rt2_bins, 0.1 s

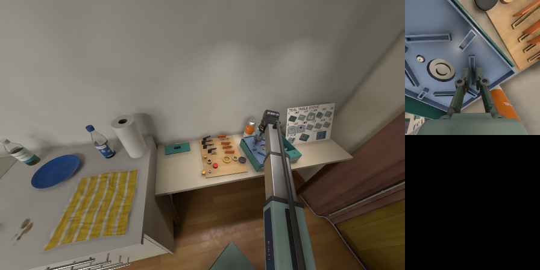R 716 451 96, -3 9 -100, -31 95 9, 11. Base. Camera 10 231 789, 48 53 -70, 74 -67 0

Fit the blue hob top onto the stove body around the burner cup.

0 128 128 126 126 127 128 254 128 128 128
